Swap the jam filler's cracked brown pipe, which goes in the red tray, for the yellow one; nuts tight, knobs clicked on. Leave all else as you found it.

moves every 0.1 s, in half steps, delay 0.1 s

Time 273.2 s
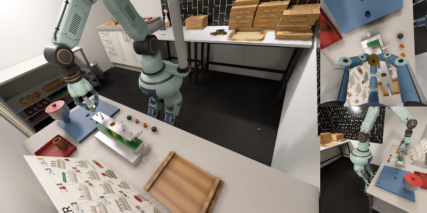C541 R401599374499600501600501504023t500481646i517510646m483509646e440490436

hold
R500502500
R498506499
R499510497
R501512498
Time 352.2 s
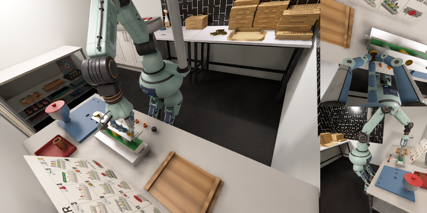C541 R451603339500600500429500570013t500485648i512507647m486503647e454503416

R500500500500380500500i499500499m503503499
R502500501500378500500t500501499
R500500500501380498500
R500500500501382498500
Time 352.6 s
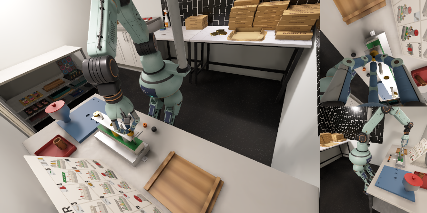C541 R451603339500600500401500489010t500487646i511506647m489506646e454502416

R500500500500380500500
R500500500500382500500
R500500500500380500500
R500500500500382500500
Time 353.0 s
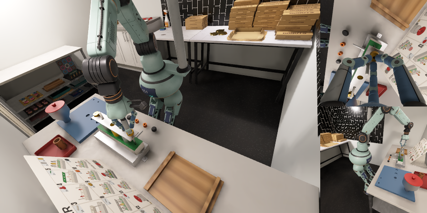C541 R451603339500600500446500416010t500487647i511506646m489506646e454502416

R500500500500382500500
R500500500500380500500
R500500500500380500500
R500500500500380500500
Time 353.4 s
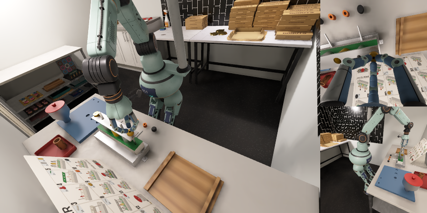C541 R451603339500600500532500405010t500487646i511506646m489506646e454502416

R500500500500382500500
R500500500502382501500
R500500500502380501500
R500502500500378500500
